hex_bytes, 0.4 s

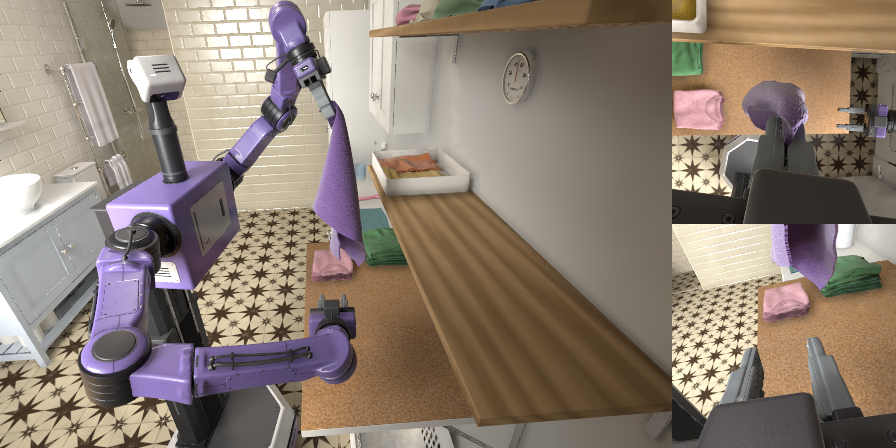R -26 545 629, -1 24 97, 100 0 1, 40. L -22 154 864, 41 91 -11, -10 -7 -99, 7. Base. Camera 1647, -2 47 88, 100 3 0

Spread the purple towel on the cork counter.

94E8B28859177AC7B1943800800800800800800F44800800800
